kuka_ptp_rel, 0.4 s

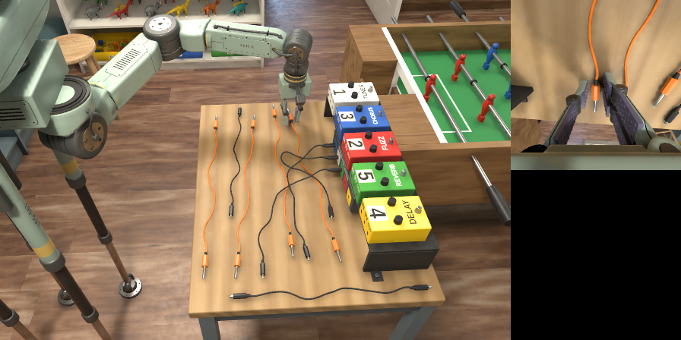R joints -63 99 91 82 -96 -91 -113, 768 231 22, 0 5 -100, -100 -8 0, 23. Torso joints 612. Base. Camera 583 -745 843, 5 68 -73, 100 -8 0

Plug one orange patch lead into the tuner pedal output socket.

PTP_REL {A1 0.05, A2 -0.22, A3 0.12, A4 0.00, A5 0.19, A6 0.14, A7 -0.04}
GRIP(0.0)
